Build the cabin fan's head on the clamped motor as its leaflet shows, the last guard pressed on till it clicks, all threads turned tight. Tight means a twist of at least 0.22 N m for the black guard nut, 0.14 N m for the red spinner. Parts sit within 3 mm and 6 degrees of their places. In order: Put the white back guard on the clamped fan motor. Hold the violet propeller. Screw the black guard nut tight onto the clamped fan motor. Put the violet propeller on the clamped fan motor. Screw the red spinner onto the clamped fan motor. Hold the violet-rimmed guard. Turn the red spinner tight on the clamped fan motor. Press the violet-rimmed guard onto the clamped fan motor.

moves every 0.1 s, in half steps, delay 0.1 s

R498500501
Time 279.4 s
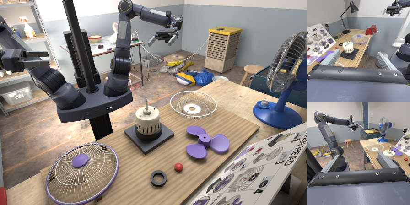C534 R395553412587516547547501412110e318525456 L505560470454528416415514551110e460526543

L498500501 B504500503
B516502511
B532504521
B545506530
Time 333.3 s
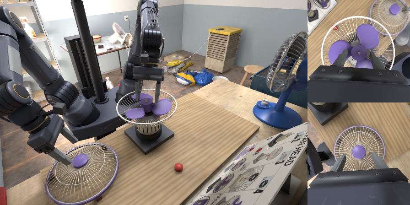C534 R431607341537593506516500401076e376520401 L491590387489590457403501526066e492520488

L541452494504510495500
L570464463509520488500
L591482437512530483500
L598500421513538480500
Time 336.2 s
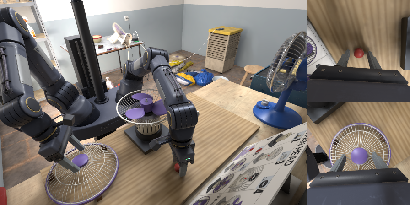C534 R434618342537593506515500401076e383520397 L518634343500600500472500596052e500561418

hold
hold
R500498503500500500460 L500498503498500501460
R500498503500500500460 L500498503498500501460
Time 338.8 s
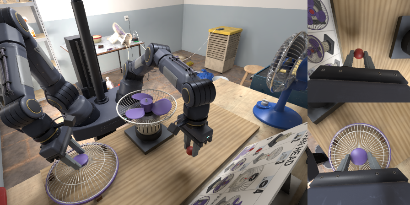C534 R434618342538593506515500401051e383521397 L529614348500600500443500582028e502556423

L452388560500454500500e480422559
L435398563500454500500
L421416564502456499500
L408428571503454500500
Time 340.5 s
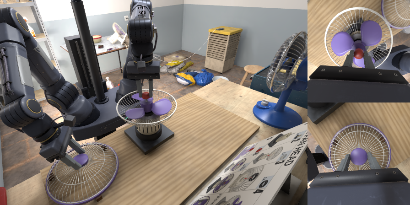C534 R434618342537593506515500401051e383520397 L490585387500600500400500507028e486521465

L500510503
L500510503
L500510503
L500508503
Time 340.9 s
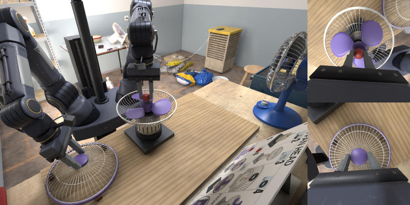C534 R434618342537593506515500401051e383520397 L490587387500600500400500507028e486521465

L500506503
L500498503
hold
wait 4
L501500504501550502500
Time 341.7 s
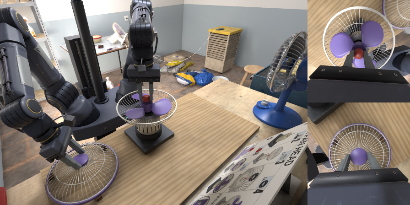C534 R434618342537593506515500401051e383520397 L490588387500600500400500507028e486521465

L501500504501600502500
L499500506501622502500
L499500506501624502500
L499500506501624502500
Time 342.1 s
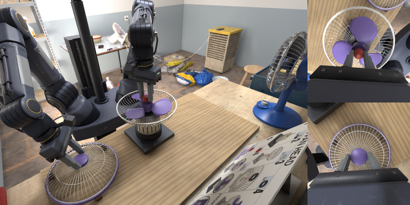C534 R434618342537593506515500401051e383520397 L490588387500600500420500560028e488522465

L499500506501622502500
L499500506500624500500
L501500504502624499500
L501500504503626500500
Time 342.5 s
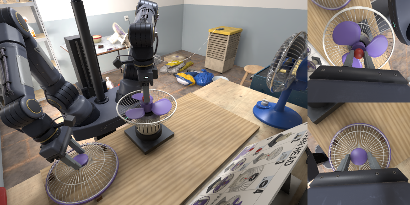C534 R434618342537593506515500401051e383520397 L490588387500600499497501600028e492523465

L501500504501624502500
L501500504500624500500
L501500504500624500500
L501500504500624500500
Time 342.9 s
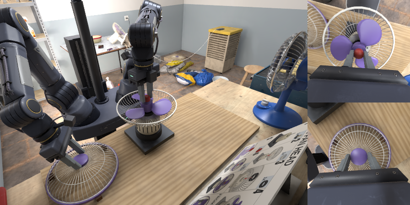C534 R434618342538593506515500401051e383520397 L490588387500600500576500564028e496524465

L501500504502624499500
L501500504500626500500
L501500504500624500500e528514496
L501500504500622500500
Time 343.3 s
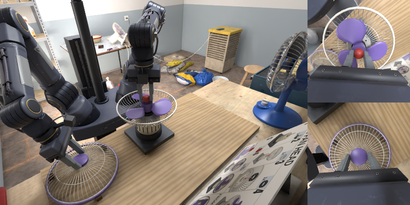C534 R434618342537593506515500401051e383520397 L490588387500600500598500479028e500526465

L501500504500622500500
L501500504500624500500
L501500504500624500500
L501500504500622500500
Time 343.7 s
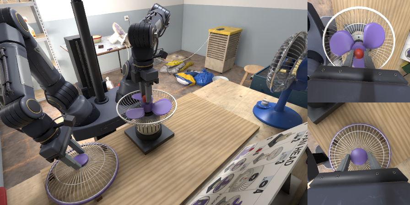C534 R434618342538593506515500401051e383521397 L490588387500600500544500410028e505529464

L501500504500624500500
L501500504500624500500
L500500503500626500500
L500500503500624500500e530522490
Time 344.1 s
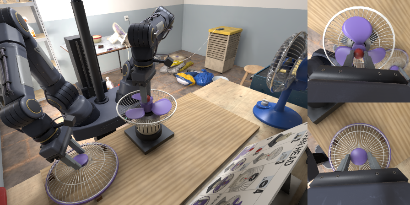C534 R434618342538593506515500401051e383521397 L490588387500600500458500409028e510531463

L500500503500624500500
L500500503500626500500
L500500503500616500511
L500500503500574500500
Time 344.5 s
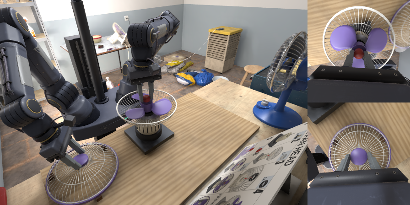C534 R434618342537593506515500401051e383520397 L490588387500600500403500476028e515536461

hold
L500500503500504500500
L500498503500492500500
L500498503500450500500
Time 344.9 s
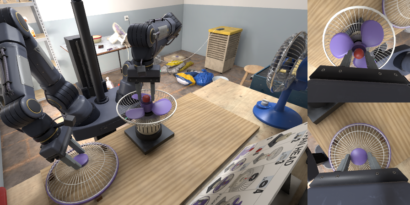C534 R434618342537593506515500401051e383520397 L490588387500600500400500509039e517537460

L500498503500404500500
L500498503500380500500
L500498503500374500500
L500498503500374500500e481484507
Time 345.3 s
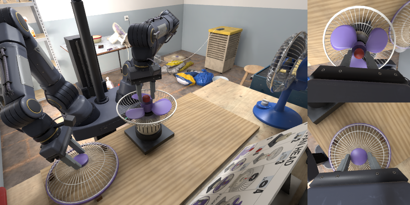C534 R434618342537593506515500401051e383520397 L491588387500600501411500455039e513534461

L498498501499378498500
L500500503499378498500
L498500504500378500500
L500498503500374500500
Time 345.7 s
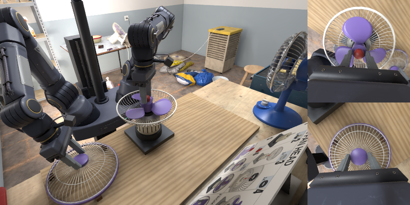C534 R434618342537593506515500401051e383520397 L490588387500600500480500402039e509530463

L500498503500374500500
L500498503500374500500
L500498503500376500500
L498498501500378500500
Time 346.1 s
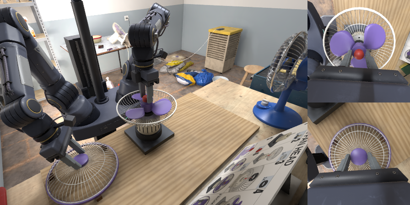C534 R434618342537593506515500401051e383520397 L490588387500600500574500432039e502527464

L498500501500378500500
L500500503502376499500
L500498503500376500500
L500498503500376500500
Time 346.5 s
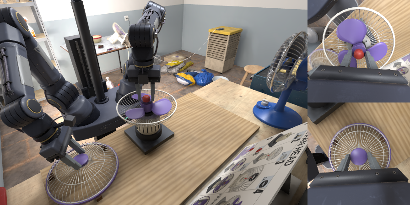C534 R434618342537593506515500401051e383520397 L490589387500600500600500504039e499525465

L500498503500376500500e487496500
L500498503500378500500
L500500503500378500500
L500500503502378499500
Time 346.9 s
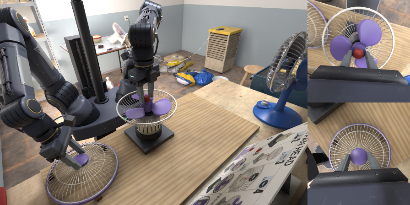C534 R434618342537593506515500401051e383520397 L490588387499600500559500581039e495524465

L498498501500376500500
L500498503499374498500
L500498503499374498500
L500500503500376500500
